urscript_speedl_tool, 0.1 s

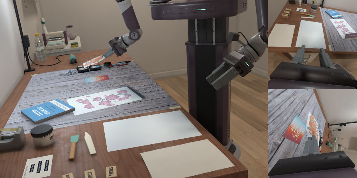R -191 300 1523, -82 51 26, -45 -86 25, 1. L 236 292 867, -81 59 -4, -6 -1 100, 50. Camera 429, -3 32 95, 100 10 0

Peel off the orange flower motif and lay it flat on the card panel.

speedl(in_tool([-0.002, -0.033, 0.026, 0.00, 0.00, 0.00]), a=5) # right
rq_move(255) # right
speedl(in_tool([0.000, 0.000, 0.000, 0.00, 0.00, 0.00]), a=5) # left
rq_move(121) # left
